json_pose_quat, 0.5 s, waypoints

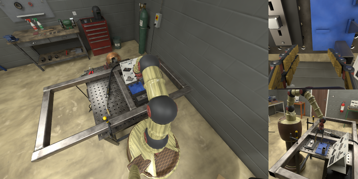R 536 -350 125, -9 -32 -94, 99 -17 -4, 70. Base. Camera 40 145 976, 48 -34 -81, -58 -81 0
{"arm": {"position": [0.536, -0.350, 0.125], "rotation": [0.094, 0.751, 0.638, -0.142], "gripper": 0.070}, "base": [0.000, 0.000, 0.000]}

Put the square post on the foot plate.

{"arm": {"position": [0.627, -0.421, 0.140], "rotation": [0.134, 0.742, 0.634, -0.170]}}
